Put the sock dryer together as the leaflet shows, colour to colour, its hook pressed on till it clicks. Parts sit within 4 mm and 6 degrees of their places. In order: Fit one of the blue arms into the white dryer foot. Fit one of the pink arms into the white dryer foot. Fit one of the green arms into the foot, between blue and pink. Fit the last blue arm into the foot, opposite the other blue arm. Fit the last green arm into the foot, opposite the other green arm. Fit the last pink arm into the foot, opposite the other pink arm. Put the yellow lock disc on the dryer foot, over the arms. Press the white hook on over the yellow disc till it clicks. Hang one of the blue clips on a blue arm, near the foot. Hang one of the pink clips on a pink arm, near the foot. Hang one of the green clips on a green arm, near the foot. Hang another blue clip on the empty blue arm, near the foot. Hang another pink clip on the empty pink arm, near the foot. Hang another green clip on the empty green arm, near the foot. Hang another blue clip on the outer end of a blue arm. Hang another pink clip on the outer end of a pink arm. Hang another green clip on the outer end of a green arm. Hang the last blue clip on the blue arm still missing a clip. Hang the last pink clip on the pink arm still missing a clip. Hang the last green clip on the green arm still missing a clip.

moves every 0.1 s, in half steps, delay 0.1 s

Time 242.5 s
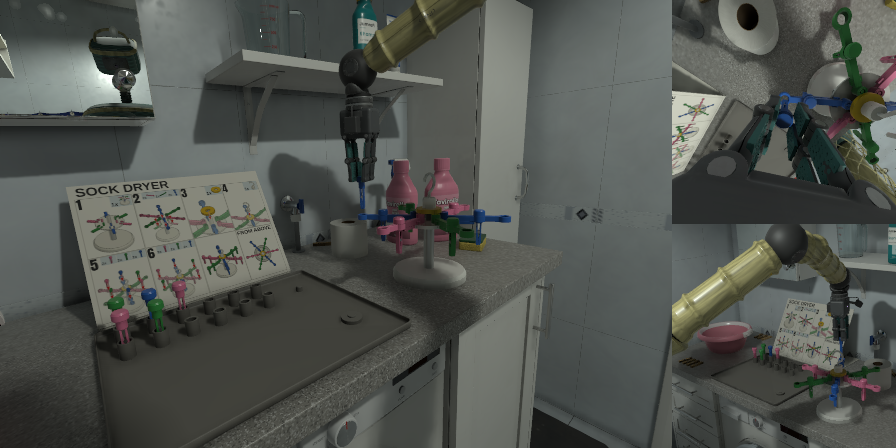C513 R514518448500600501585500448021e608414388

R498550498502500500500
R500554498
R500552498
R500542498
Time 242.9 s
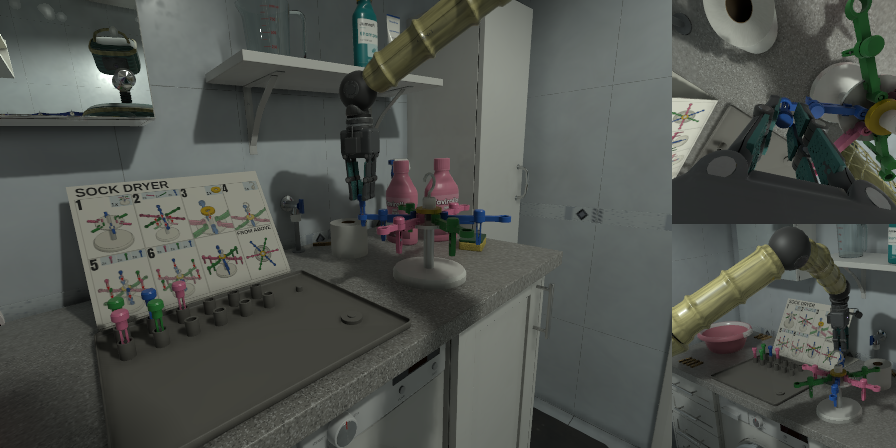C513 R514530448500600502585500447021e606419390

R500530500
R502522502
R502516502
R500510502
